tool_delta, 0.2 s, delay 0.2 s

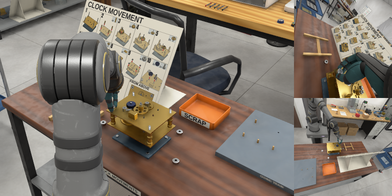R -103 583 798, 2 100 -1, 3 1 100, 10, tips 13 29 104, 21 52 106, 5 51 105. Base. Camera 702, 0 57 82, 100 1 0

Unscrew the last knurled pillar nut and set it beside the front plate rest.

R501500501499500415490t502509497i498492498m500493497 B500500500
